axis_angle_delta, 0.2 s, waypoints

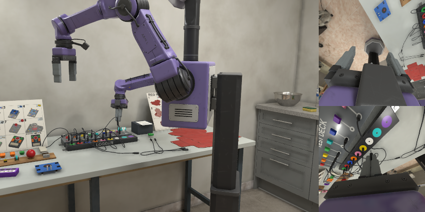R 552 -413 147, -6 34 -94, -99 -11 2, 5. L 536 150 429, 0 0 -100, 0 -100 0, 94. Base. Camera -127 1146 503, 26 -95 -16, -97 -26 1

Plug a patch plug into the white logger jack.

right position: 0.3 -1.8 -6.1; rotation: 0.90 0.02 -0.43 12.9; gripper: 0.0
left position: 0.0 0.0 0.0; rotation: 0.53 0.85 0.05 0.1
base: 0.0 0.0 0.0
